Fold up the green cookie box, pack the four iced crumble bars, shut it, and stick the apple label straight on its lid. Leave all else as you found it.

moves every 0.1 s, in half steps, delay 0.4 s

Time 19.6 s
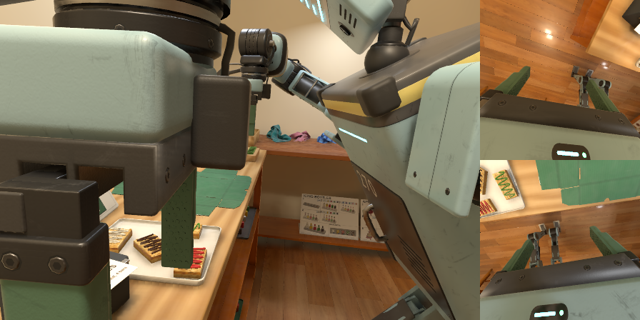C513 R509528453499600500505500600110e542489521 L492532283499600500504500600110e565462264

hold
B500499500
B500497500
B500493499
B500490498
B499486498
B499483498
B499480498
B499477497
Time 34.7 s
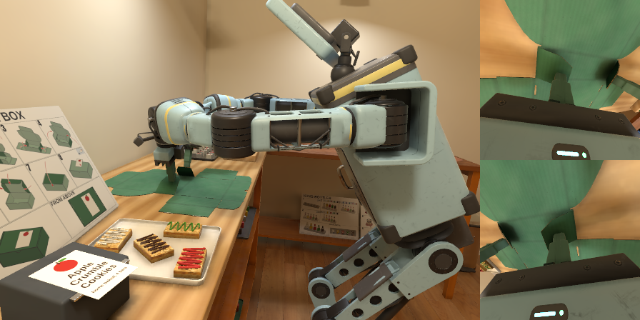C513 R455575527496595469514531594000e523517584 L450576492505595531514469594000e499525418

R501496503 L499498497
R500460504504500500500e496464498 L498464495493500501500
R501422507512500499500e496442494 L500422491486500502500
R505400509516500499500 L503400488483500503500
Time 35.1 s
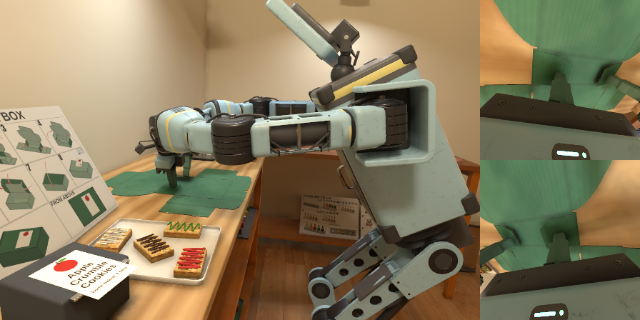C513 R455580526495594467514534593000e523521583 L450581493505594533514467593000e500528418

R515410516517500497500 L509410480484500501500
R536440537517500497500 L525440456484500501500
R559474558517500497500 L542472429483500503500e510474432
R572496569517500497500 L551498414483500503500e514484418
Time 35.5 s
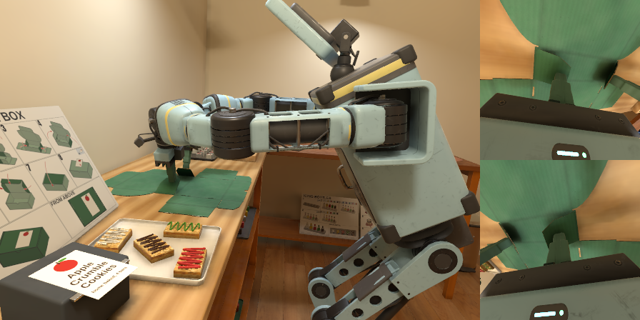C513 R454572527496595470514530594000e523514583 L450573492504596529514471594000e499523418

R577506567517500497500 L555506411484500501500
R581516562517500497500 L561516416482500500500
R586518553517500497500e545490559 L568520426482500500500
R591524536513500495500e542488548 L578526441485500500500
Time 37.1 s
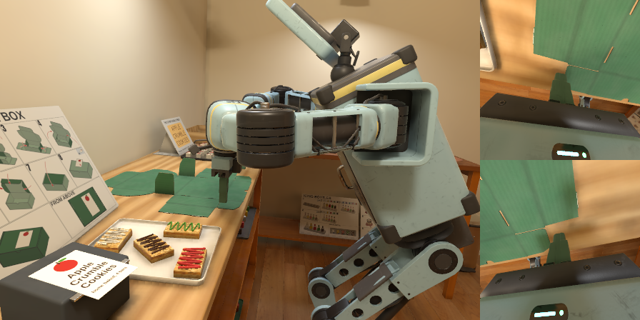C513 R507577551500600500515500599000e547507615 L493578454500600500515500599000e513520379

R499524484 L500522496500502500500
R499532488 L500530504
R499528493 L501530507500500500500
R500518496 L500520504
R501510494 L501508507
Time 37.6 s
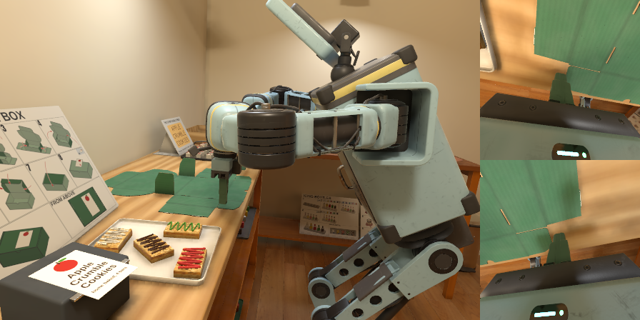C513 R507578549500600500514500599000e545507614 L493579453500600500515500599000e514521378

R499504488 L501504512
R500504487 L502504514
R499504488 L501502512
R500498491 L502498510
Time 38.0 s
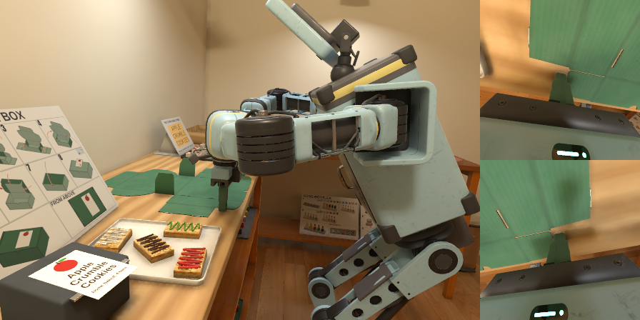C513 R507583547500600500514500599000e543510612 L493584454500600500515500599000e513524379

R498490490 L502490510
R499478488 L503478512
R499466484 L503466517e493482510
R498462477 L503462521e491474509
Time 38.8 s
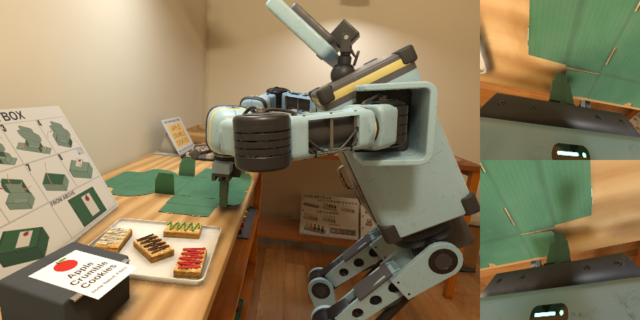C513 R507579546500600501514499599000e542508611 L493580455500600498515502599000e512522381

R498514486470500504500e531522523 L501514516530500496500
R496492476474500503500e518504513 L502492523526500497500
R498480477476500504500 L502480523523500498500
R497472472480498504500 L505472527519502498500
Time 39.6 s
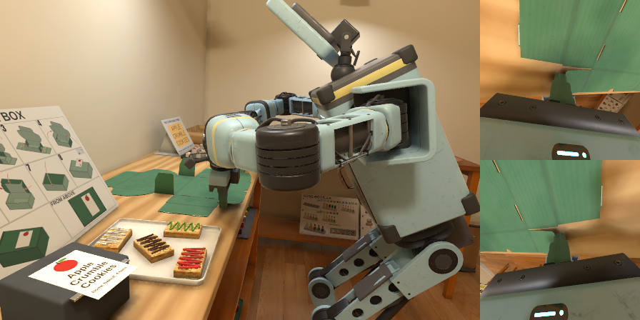C513 R506580545495595469514531594000e555514621 L493581457504595531514469594000e522526369

R495478454507500499500 L508480545493500501500e464486545
R492488450509500500500 L506490549491500500500e461486550
R492500450509500500500 L505500551493500501500e463490551
R493514453 L507512547e471504548
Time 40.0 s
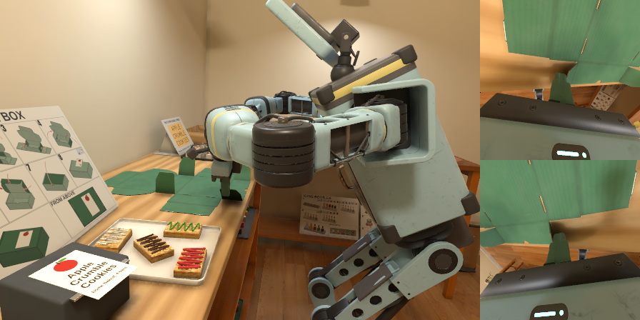C513 R505573537495593463513537592000e552513620 L495574464505593536514463592000e519525372

R494518455 L507520543497500501500
R495520458 L506522540
R495522464 L507522536
R496526476 L504526524503500499500
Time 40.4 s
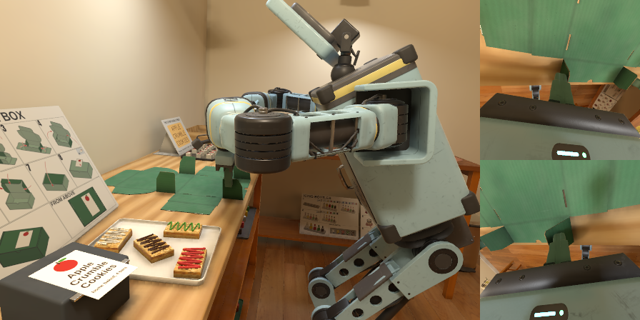C513 R504571527496595469513531594000e542510611 L496572475505595531514468594000e511522382

R499532488496500500500 L501530512504500500500
R500528500e504514506 L500528500504500500500
R501520507496500500500e506506507 L500520496504500500500
L500510496
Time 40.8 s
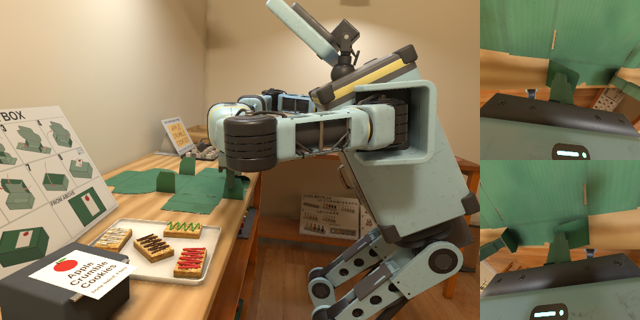C513 R503575518496595469513531594000e536512604 L498576483504595530515470594000e507525390

R502500505 L499496497
R501464507509500500500 L497456496493500501500e492466507
R499420511516500499500 L497416492486500502500e485440517
R497396516519500498500 L494398484481500502500e485430522
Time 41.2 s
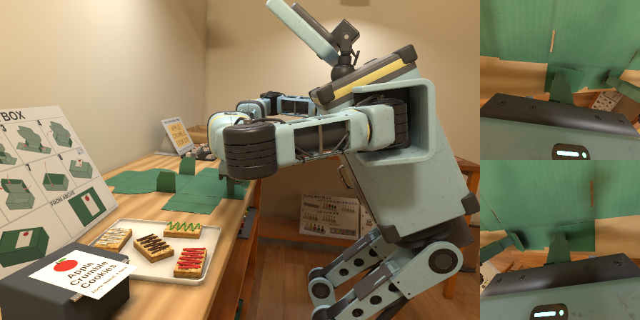C513 R502580517495594466513534593000e535514604 L498582484505594533514467593000e508529390

R493406530520500496500 L487408472479500501500e491438514
R478442561520500496500 L465442448481500502500e503456493
R469480589519500498500 L445480424481500502500
R465502603519500498500 L435502412481500502500
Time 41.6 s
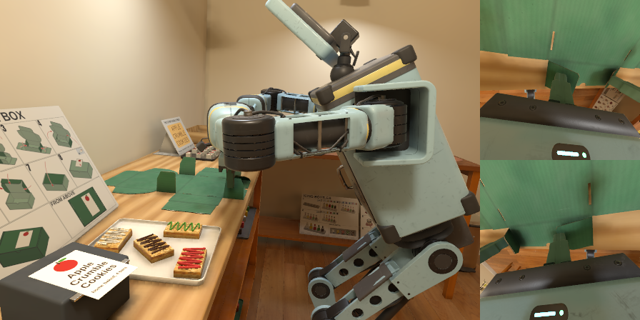C513 R502572518496596471513529595000e535508603 L497573483504596529515471595000e507523391

R462508606519500498500 L436508411481500502500
R464516607519500498500 L438516410481500502500
R465524603517500497500e521508521 L438522410483500503500e517498473
R470534598512500499500e520512523 L443534414488500501500e518504471
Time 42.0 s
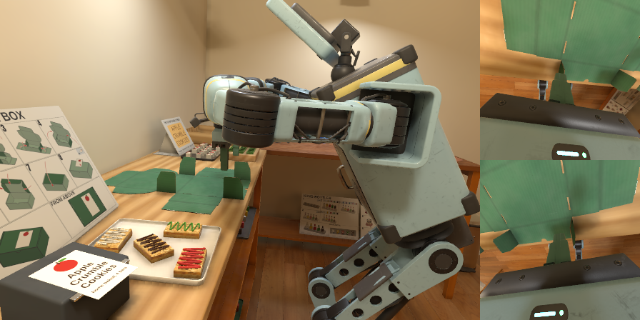C513 R499559530498599485514515598000e538500605 L490560472502599515515485598000e507513389

R473544591e523522526 L449546421
R479564574e517530521 L459564437
R485574555 L469572453
R493548530 L484548473
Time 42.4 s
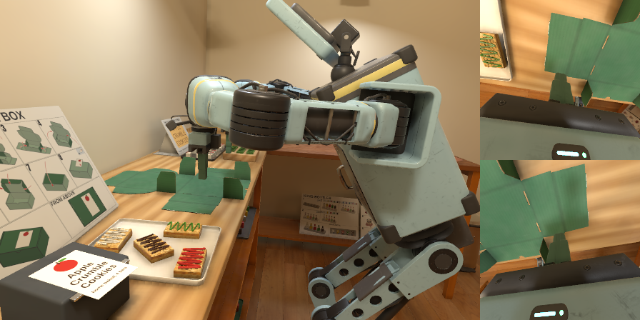C513 R491562553500600498514502599000e543501610 L477563453500600502515498599000e511513383

R498516510 L495516491
hold
hold
hold
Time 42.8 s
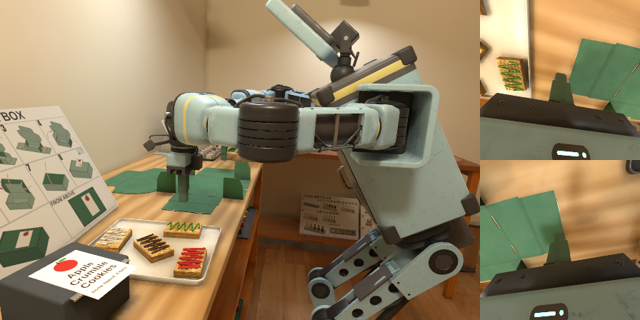C513 R487575569500600500514500599000e547507615 L467576439501600500515500599000e514519378

hold
hold
R494504517501498498500 L506506520500498500500
R490510531 L510512536500496500500
R493524521 L509522533e491504515
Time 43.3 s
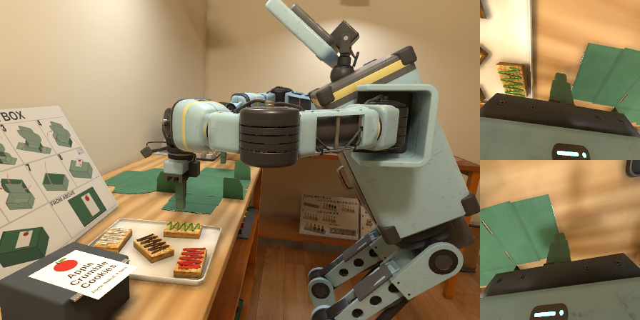C513 R486577570500600500514500599000e547508615 L467578438500600500515500599000e514519377

R496532503 L503530517
R499528493 L501528507
R501522494 L501522503
R499508493 L501508507
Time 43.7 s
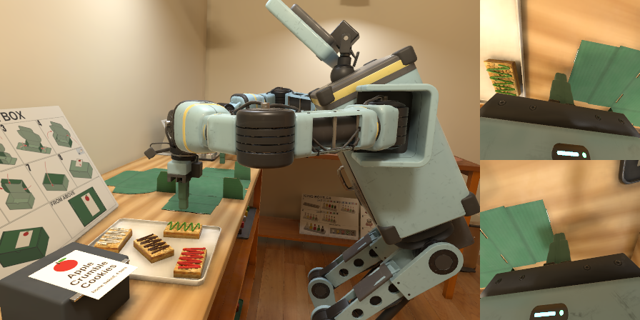C513 R485578574500600500513500599000e547509616 L468579443500600500513500599000e513520379

R499504488 L502504510
R498504486 L501504512
R499504488 L501502512
R500498491 L500498509
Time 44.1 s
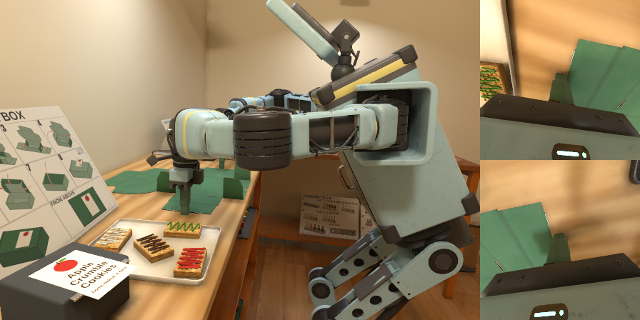C513 R485583573500600500513500599000e546511615 L469584444500600500513500599000e512522381

R500492491 L500490509
R499478488 L501478512
R498466486 L503466517502502501500
R497460479502498501500 L503462521497502501500
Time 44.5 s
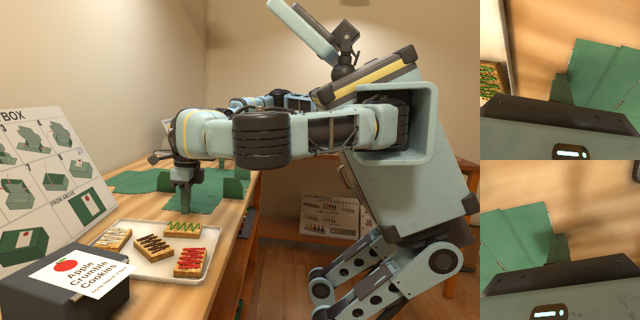C513 R484583572500600501514499599000e546511614 L469584445500600499513501599000e512522382

R497462474509498500500 L503462526493502501500
R495468469512500499500 L504468530490500502500
R496474471507500499500 L504474529491500500500
R498484504495500502500 L500486496504500500500e503488493
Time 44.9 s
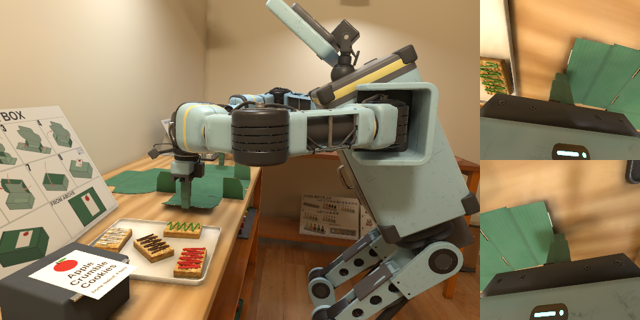C513 R484578571500600502513498599000e546509614 L469579446500600498513502599000e511520382

R505486536481500502500 L495486464519500498500
R507468536484500501500 L496464461516500499500
R501444512493500501512e519476511 L503442484506506501521
R494456460e484474482 L525450523502536505500
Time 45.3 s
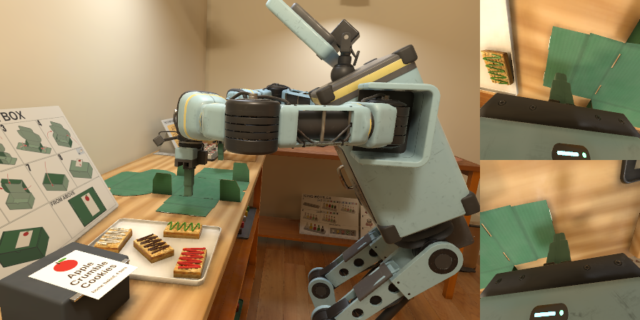C513 R484572566501600509513491599000e541505610 L469573451499600491513509599000e508517388

R490480413500500500540e458482458 L548468553502566510535
R490496389501500498531e443490443 L561480568503580512500
R488494388500500500540e444488436 L562478571503582512529
R488496388500500500533 L563478573503584512500
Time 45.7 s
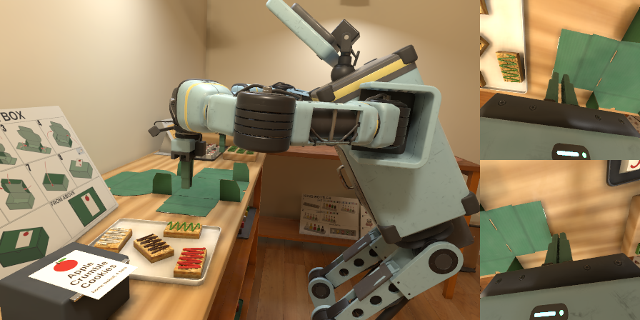C513 R484563571500600500513500599009e548504615 L470564446499600500518500598015e512514381

R488498388500500500540 L566480572504582511529
R487494386499500502534 L564484572504582511500
R488498388499500502526 L561498568503582512512e483496536
R488516397 L548534553503582512500e489516519
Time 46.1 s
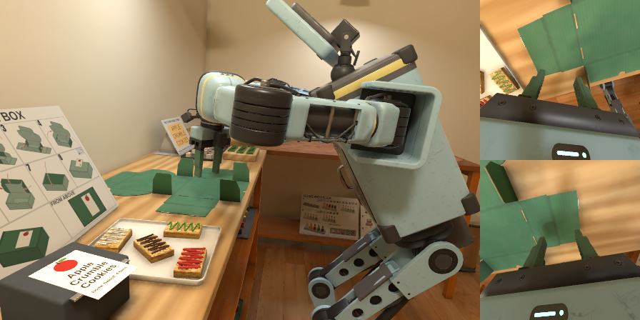C513 R482562548500600500513500599062e537501604 L483559460491599505569503572063e511511383

R491542410 L530570534504578511500e496538503
R494576442 L513594515502552505500
R496590471e486540474 L502588505501522503500
R499564493 L501556503502506501500
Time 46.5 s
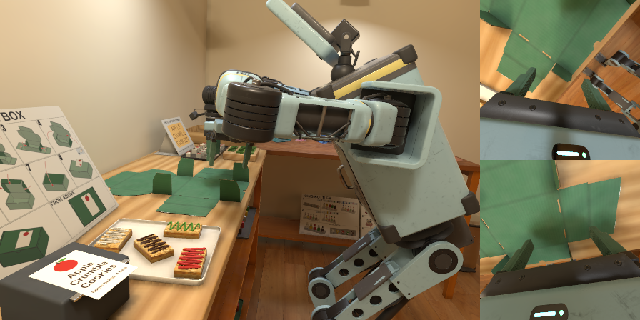C513 R479561524500600500513500599110e526500588 L496557475487598514598510518090e507511390

R500522500 L500520500
hold
L501500498
hold
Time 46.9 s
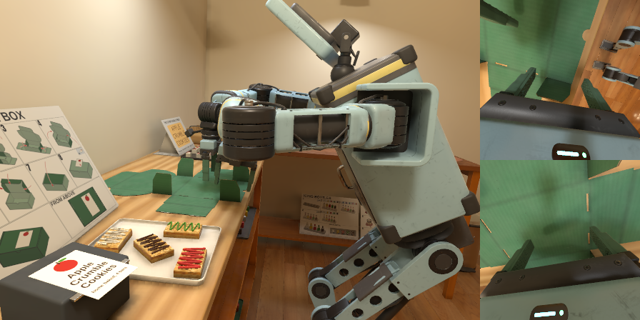C513 R478577513501600500513500599110e521507576 L499576478489598519598514487090e506520391

hold
R502482529500500500478 L494480471
R505468560500500500460 L488462441500498500494
R508472577500500500460 L481458427499484497500
R510488582501500498460 L474468428498464495476
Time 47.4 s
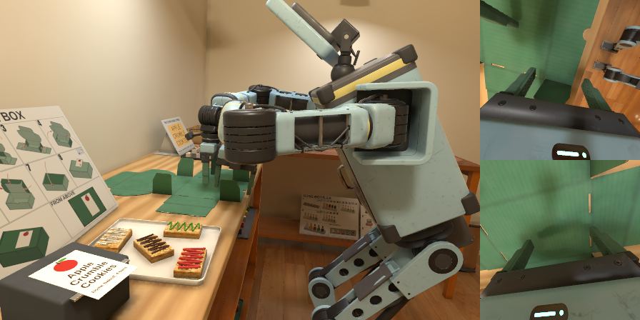C513 R478578513500600500513500599110e520508576 L499577478489597520598514487090e507521390

R509496586501502498464 L459484432495438491500
R509498586500502500460 L445498437495420487467e514490480
R511498585500500500471e541494559 L437506442496412485500e507494490
R511498585500500500465 L436508444495410487467e504498495
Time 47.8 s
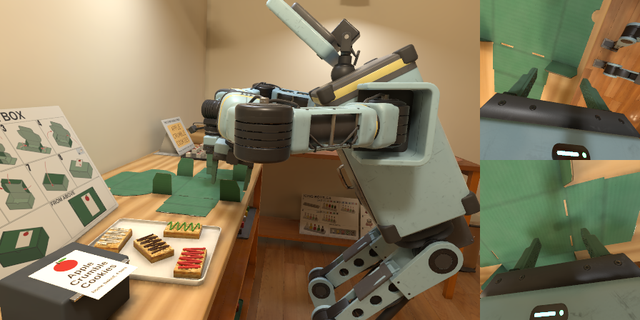C513 R480573526500600500513500599071e524506585 L496570466488598518599513495077e512518381

R509498584 L435510445495408487500e500500500
R511502585 L435514445495408487477e496502505
R511506585 L439518447495410487500e496506505
R509506579 L445522452497416488500e494508508
